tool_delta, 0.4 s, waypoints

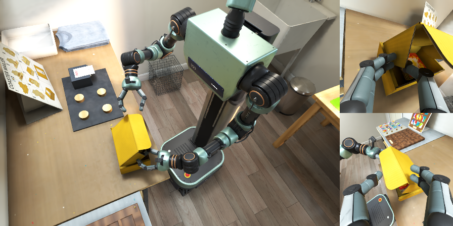R -114 798 580, 9 51 -86, -99 11 -3, 61, tips 0 -40 145, 12 38 146, -12 38 146. L -67 927 388, -92 34 19, 7 -33 94, 2, tips 0 9 144, 12 -8 145, -12 -12 147. Base. Camera 1028, 6 82 58, 100 -7 0

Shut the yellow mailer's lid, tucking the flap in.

R516518533521485486512t500494500i500506500m500506500 L497500501498499499498t500487494i500510496m500515494 B500500500
